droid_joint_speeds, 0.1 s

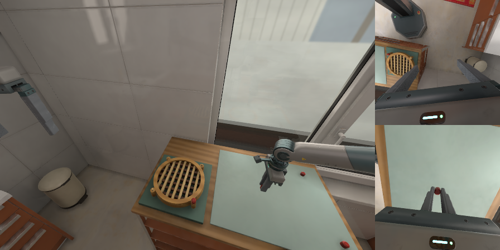R joints 84 67 -110 114 -104 67 -21, 488 -411 86, 0 0 -100, 94 -34 0, 21. L joints 128 67 -99 109 113 -110 45, 475 425 500, 0 0 -100, 0 100 0, 128. Torso joints 800. Base. Camera 142 -6 740, 80 -6 -59, -7 -100 0

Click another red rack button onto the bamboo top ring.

[0.09, -0.51, 0.01, -0.16, 0.11, 0.07, 0.33, 1.00, 0.00, 0.00, 0.00, 0.00, 0.00, 0.00, 0.00, 0.00, -0.001, 0.000, 0.000, 0.00]
